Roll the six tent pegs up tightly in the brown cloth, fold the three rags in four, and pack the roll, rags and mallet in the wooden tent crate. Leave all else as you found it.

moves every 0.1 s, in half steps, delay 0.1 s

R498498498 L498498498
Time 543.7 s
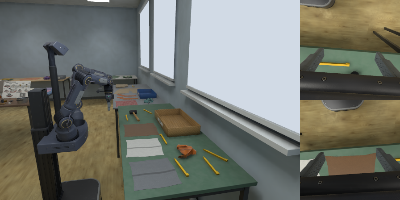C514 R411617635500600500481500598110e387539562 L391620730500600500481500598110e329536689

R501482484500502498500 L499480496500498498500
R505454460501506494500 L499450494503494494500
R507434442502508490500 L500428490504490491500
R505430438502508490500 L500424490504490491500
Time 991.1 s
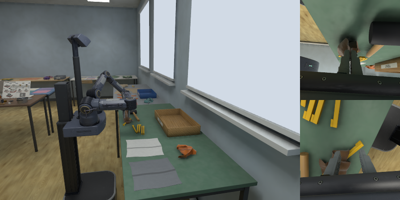C514 R443651668500600500416500446039e463594593 L433653745515566426598500520002e374560764

R494510489500538500500e501508494
R496510491500538500500e501504494
R498514491500538500500e501508494
R498512491500538500500e501510494
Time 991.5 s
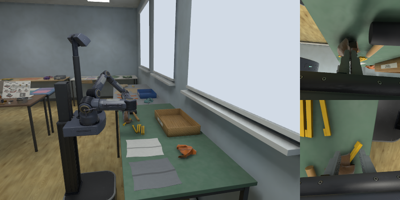C514 R443654667500600499404499472039e463595591 L433654745515566426598500520002e374560764

R496512491500538500500
R496512491500538500500
R496510491500538500500
R496512491500538500500e501508494
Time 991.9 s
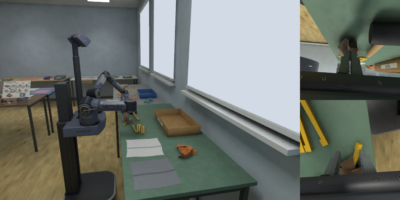C514 R442656665499600500400499500039e463597590 L433654745515566426598500520002e374560764

R498510491500536500500e499510496
R497506493500524500500e499508496
hold
hold
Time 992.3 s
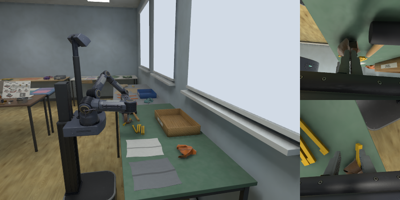C514 R442658664499600500402499522039e463598589 L433654745515566426598500520002e374560764

hold
hold
R491508504502502498500
R484518507502504498497
R480522509500506500500
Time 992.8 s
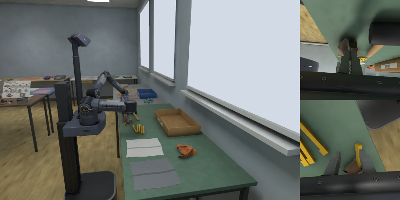C514 R441659665500600500403500522039e463599589 L433654745515566426598500520002e374560764

R482522509500506500500
R484524507500506498500
R487526504e498520510
R494528501e499522504
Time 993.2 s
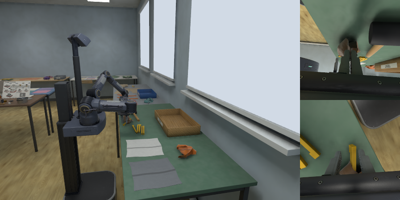C514 R438664667500600500404500527036e462601593 L433654745515566426598500520002e374560764

R498528498e498520500
R498516498
hold
hold
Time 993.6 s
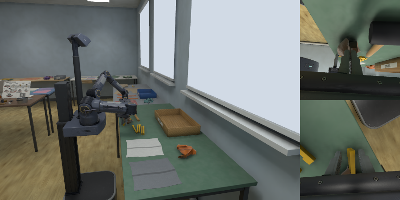C514 R437670667501600500404501527036e462605593 L433653745515566426598500520002e374559764

hold
R500498498502500500464
hold
hold
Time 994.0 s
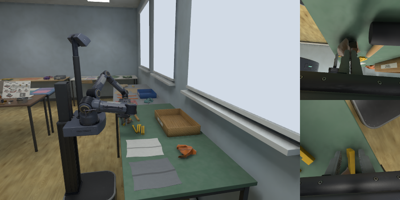C514 R437670667500600501404500527036e462605593 L433654745515566426598500520002e374560764

hold
hold
hold
hold
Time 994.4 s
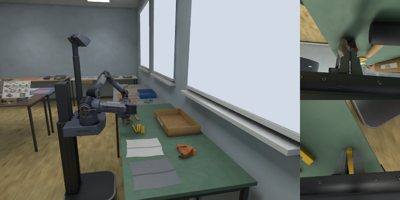C514 R437670667500600501404500527011e462605593 L433654745515566426598500520002e374560764

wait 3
R498502498
hold
hold
L498498500
R497500495 L499496506
R497500493 L499496508
R498498491498502500500 L500496510
R498496491 L501496508
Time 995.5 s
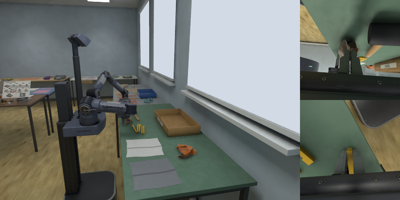C514 R437670667500600501404500527011e462605592 L433653746515566426598500520002e374560764

R497496493 L500496510
R497496493 L498496510
R498496491 L498496510
R496496491 L501496508
